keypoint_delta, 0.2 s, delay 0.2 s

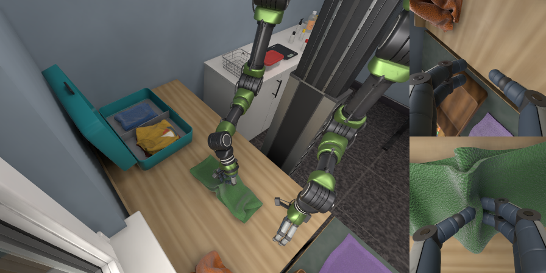R 126 885 473, -1 100 -1, -66 0 75, 4, tips 0 -10 142, 12 11 144, -12 10 144. L 298 812 214, -39 80 -46, 41 59 69, 29, tips 0 24 146, 12 -23 147, -12 -23 147. Base. Camera 942, 3 77 64, 100 -3 0

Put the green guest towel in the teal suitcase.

R501454500495500502501500496t500524486i500480490m500480490 L500500500498498497502503503t500500500i500500500m500500500 B500500500
